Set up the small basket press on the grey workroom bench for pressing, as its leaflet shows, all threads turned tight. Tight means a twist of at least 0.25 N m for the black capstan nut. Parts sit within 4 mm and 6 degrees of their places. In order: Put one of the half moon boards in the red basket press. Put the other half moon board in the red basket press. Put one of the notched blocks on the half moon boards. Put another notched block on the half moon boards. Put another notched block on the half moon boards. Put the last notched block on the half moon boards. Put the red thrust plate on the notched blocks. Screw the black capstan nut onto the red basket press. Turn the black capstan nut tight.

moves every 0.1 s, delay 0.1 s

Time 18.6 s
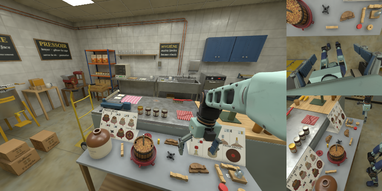C523 R565610331500600501600500499138e535514252

hold
B504500494
B513501480
B525502462
B534502448
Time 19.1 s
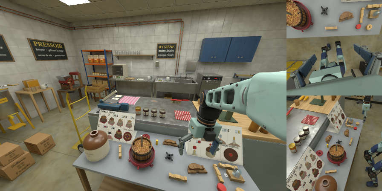C522 R565610331500600501600500499138e535514252

B537502442
B535501445
B529501455
B519501471
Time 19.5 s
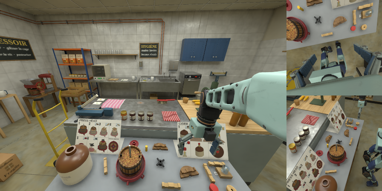C523 R565610331500600501600500499138e535514250

B507501489
hold
hold
hold
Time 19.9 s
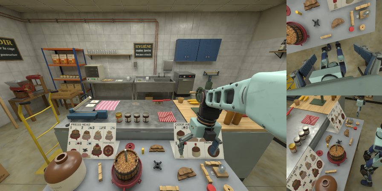C523 R565610331500600501600500499138e535514253

hold
hold
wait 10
R502509503
R504519506
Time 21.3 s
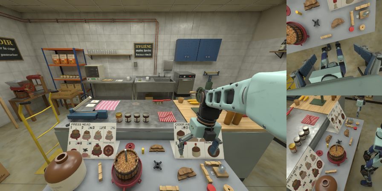C523 R565610331500600501600500499138e535514252

R505529509500499500500
R507536512500497500500
R508541514500495500500
R509544516500494500494
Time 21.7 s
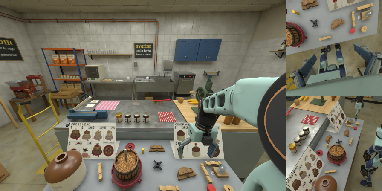C523 R567621335500600500600500501138e537514262

R509545517500493500500
R509545517501492500492
R509545518501492500500
R508544518501493500500
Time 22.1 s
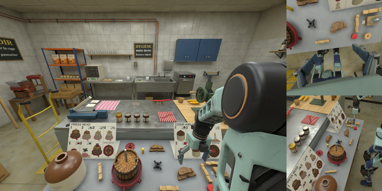C523 R572641342500600499599500512130e543518280

R508544519501494500500
R508544518501495499500
R508544518
R508545518
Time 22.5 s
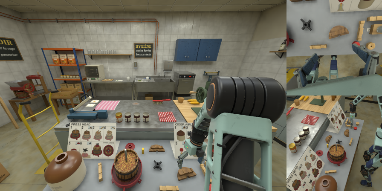C523 R575661350500600499598501521130e549526298

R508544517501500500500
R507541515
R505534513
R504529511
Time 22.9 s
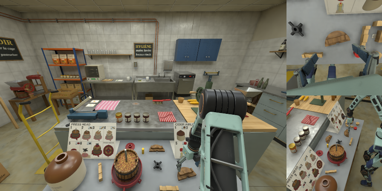C523 R579680357500600499598500522130e556538313

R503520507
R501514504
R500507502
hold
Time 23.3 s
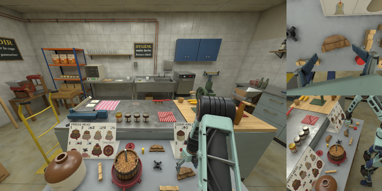C523 R580690361500600500598500522130e559546319

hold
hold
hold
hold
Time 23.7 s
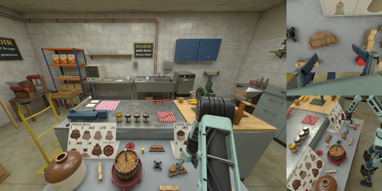C523 R580690361500600500598500522130e559546320

R492496504
R483492509
R473491514
R467493516500501500500
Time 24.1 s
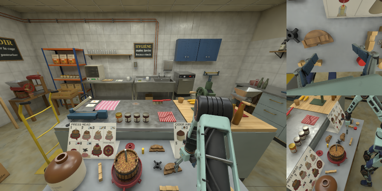C523 R576689363500600500598500522130e556545320

R468500515500502500500
R473508512500502500500
R482512508
R489511505
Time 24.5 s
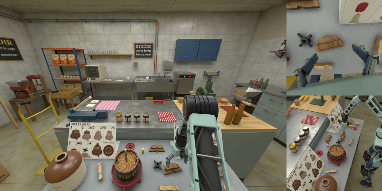C523 R563689369500600500598500519130e547546323

R495506503
hold
hold
hold
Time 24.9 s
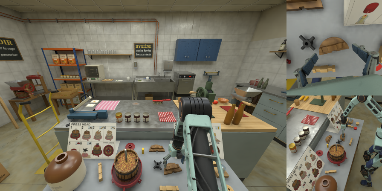C523 R560692371500600500598500519130e546548325

R497504501
R494509502500501500500
R494514502
R497516501
R499513500
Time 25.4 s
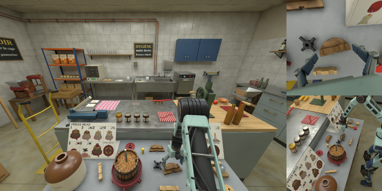C523 R559695372500600500598500518130e545551327

R500508501
hold
hold
R500500500501500500469
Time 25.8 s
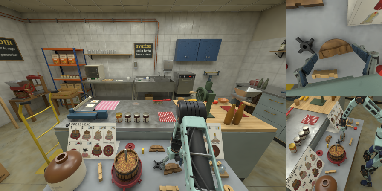C523 R558699372500600500598500518130e545554329

hold
R500500500500500500500
hold
hold
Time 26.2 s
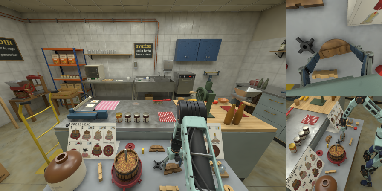C523 R558699372500600500598500518112e546553329

hold
R500498500
R499489500
R497479501
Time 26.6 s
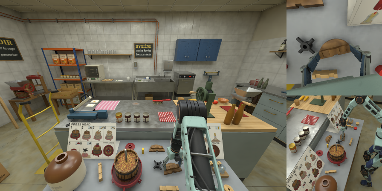C523 R558698372500600500598500518111e546553329

R489469504
R480464509
R469464512499501500500
R461468514499502500500
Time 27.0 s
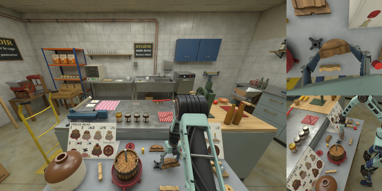C523 R552684375500600501598500518111e541545323

R457470514500503500500
R455469514500504500500
R456469512500505500500
R455468512500505500500
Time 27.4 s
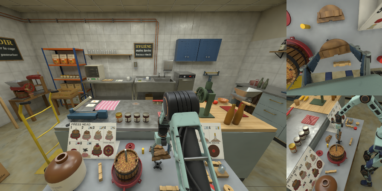C523 R533671381500600500599500513111e530540318

R456470509500505500500
R455471507500505500500
R453473505500505500500
R451475503500505501500
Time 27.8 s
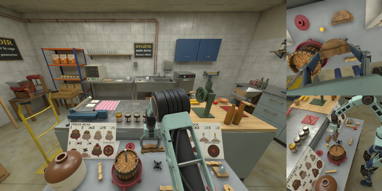C523 R510656385501600500600499504111e518537313

R449479499500505501500
R448486495500504500500
R450495490500502500500
R453503487
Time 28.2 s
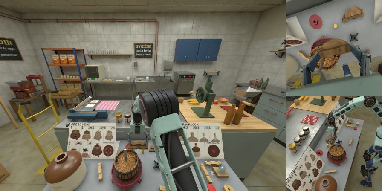C523 R490650383500600500600500498111e511537310

R462509486
R470512487
R481512490e487504497
R489510493
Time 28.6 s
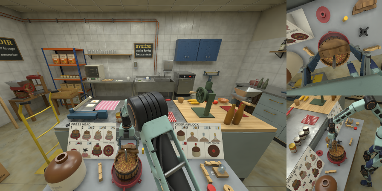C523 R475654378500600500600500498111e503538308

R495506497
hold
hold
hold
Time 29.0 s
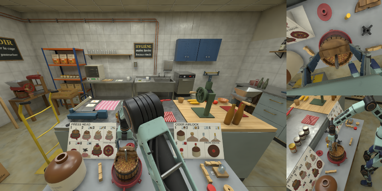C523 R473656377500600500600500498111e501539308

hold
R500501498
R500503497
R499504496
R499504497
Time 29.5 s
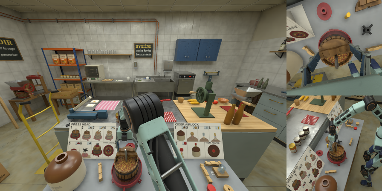C523 R473657376500600500600500498111e501539308

R499504498
R500504499
R500504499
R500504499
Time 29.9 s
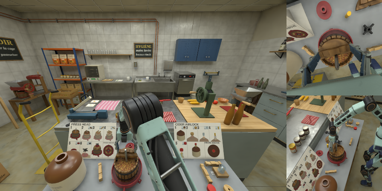C523 R473659375500600500600500498111e500540308

R500504499
R500504500
R500504500
R500504500
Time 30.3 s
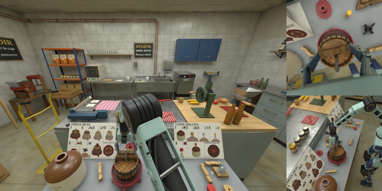C523 R472661375500600500600500498111e500540309

R501504500
R501505500
R500505500
R500505500
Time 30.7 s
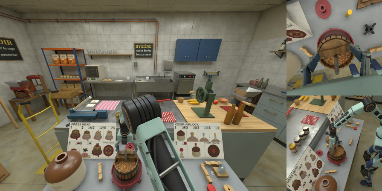C523 R473663375500600500600500498111e500541309

R500504500
R500504500
R500504500
R500504500
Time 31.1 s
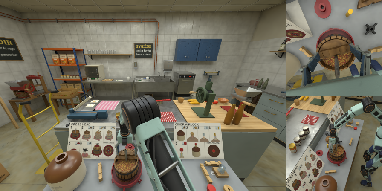C523 R473666375500600500600500498111e499542310

R500503500
R500502500
R500501500
hold
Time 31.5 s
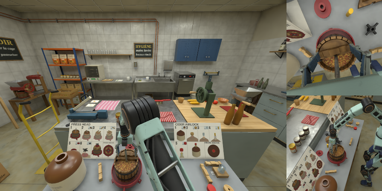C523 R473667375500600500600500498111e499543311

hold
R500501500500500500514
hold
hold
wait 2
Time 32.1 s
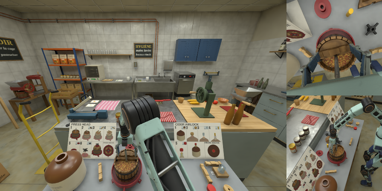C523 R473667375499600500600501498111e499543311

hold
hold
hold
R502495501
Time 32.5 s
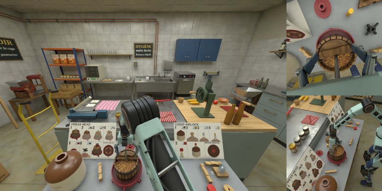C523 R473667375500600500600500498126e499543311

R505487504500500499500
R514483510
R525485519
R536492525500500500503
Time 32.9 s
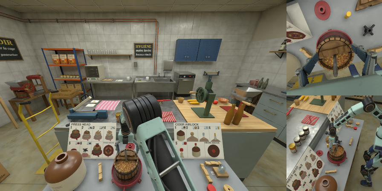C523 R476662377500600500600500498126e501541310

R542500528
R544509528
R543517527
R542522526500500500500
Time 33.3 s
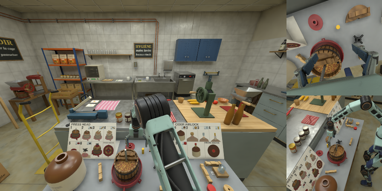C523 R493662388500600500600500498129e508544317

R541524526
R540526525
R540528525
R538528524
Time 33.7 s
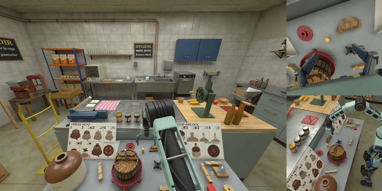C523 R512672399500600499600500498129e517553327

R537528523
R532525520
R526521516
R519517512
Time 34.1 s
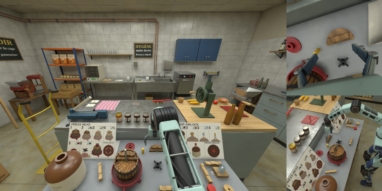C523 R528684409500600499600500498129e525566336

R512514508
R507509505
hold
hold
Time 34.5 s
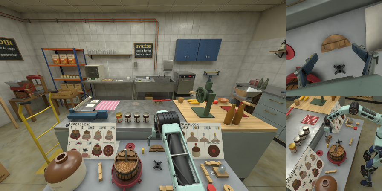C523 R534690413500600500600500498129e529573339

hold
R500501500
R500501501
R501505504500499500500
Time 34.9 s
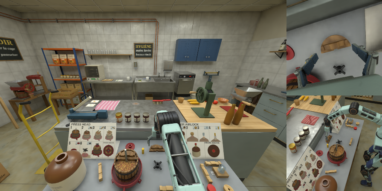C523 R534690413500600500600500498129e529572339

R502510508
R502516507500499501500
R501518504
R501514502
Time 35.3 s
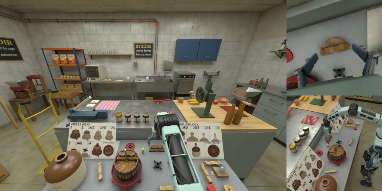C523 R535695415500600500600500500129e530578341

R500509501500500500470
hold
hold
hold
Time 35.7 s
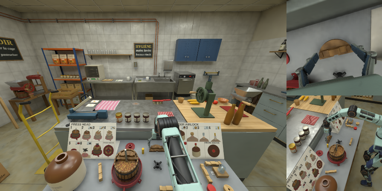C523 R535699416500600500600500500120e530582342

hold
hold
R500498500
R500490499
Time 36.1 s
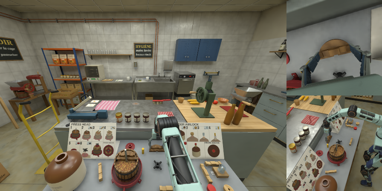C523 R535699416500600500600500500111e530581342

R499479498500498500500
R497468495500490500500
R495460492500481500500
R493455489500475500500
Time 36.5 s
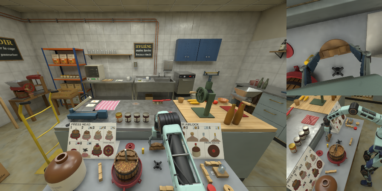C523 R534689414500600500599500511111e530574340

R491454486499472500500
R489455485499470500500
R487458484499470500500
R486461482499470500500
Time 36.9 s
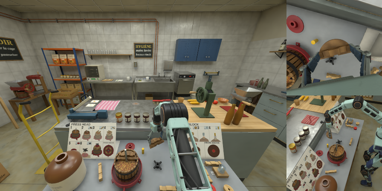C523 R530669408500600501586500551111e531558332

R485463481500470500500
R484465480499470500500
R482468480499471500500
R480471479499471501500
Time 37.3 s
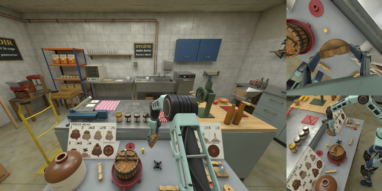C523 R523653400500600501554499584111e532545323

R480473477499471501500
R478475477499470500500
R476478477500470500500
R475481476499471500500
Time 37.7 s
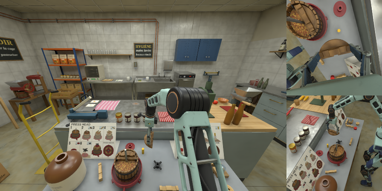C523 R513642390500600500512500599111e532536314

R475482475499471500500
R473484474499470500500
R473486473500470500500
R472488473500470501500
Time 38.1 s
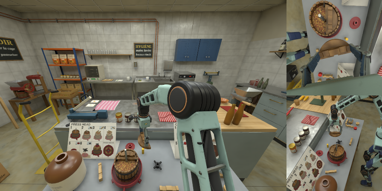C523 R502635379501600500467500594111e531530306

R471490473499471501500
R470492473499471500500e492493487
R468495472499471500500
R466499471499470500500
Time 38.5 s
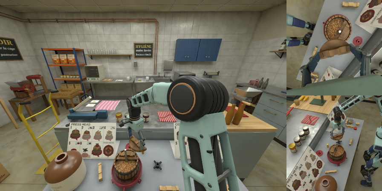C523 R488631367500600500429500570111e529525299

R467505472500470500500
R469517476500471501500
R473528480499471501500
R484539491499472501500
